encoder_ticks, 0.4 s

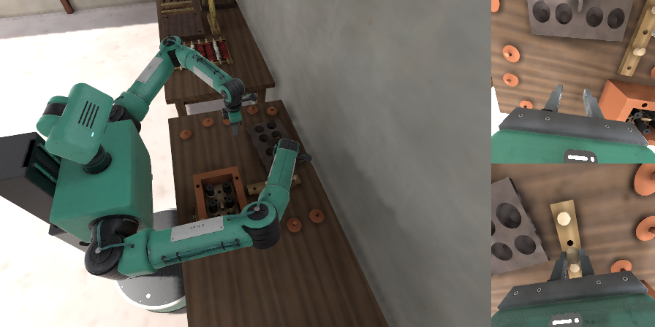R joints 99 6 -113 71 -73 72 -120, 665 24 825, 0 0 -100, 0 -100 0, 24. L joints 107 54 -98 117 101 -91 62, 505 248 950, -1 0 -100, 0 -100 0, 42. Torso joints 524. Base. Camera 374 -503 1788, 13 55 -83, 97 -24 0
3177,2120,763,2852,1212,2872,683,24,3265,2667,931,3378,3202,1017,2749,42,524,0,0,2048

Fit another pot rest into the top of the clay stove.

3256,2238,773,3065,1210,2881,767,13,3265,2668,931,3378,3202,1017,2749,42,524,0,0,2048
